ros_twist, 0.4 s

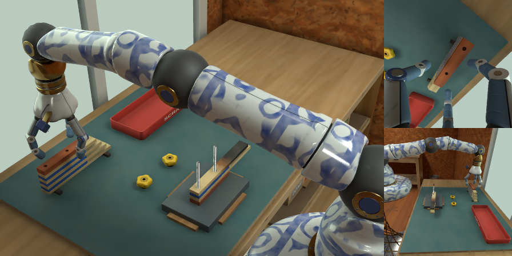R 708 37 953, -2 0 -100, 100 3 -2, 83, tips 0 -46 146, 44 26 147, -45 26 147. Base. Camera -34 610 1638, 46 -67 -58, -83 -56 -1

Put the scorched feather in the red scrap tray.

twist: {linear: {x: -0.057, y: -0.026, z: 0.155}, angular: {x: 0.00, y: -0.01, z: -0.02}}
gripper: {position: 0.078}
thumb: {thumb_x: 0.000, thumb_y: 0.000, thumb_z: 0.000}
index: {index_x: -0.003, index_y: -0.003, index_z: 0.000}
middle: {middle_x: 0.007, middle_y: -0.002, middle_z: 0.000}
cmd_vel: {linear: {x: 0.000, y: 0.000}, angular: {z: 0.000}}
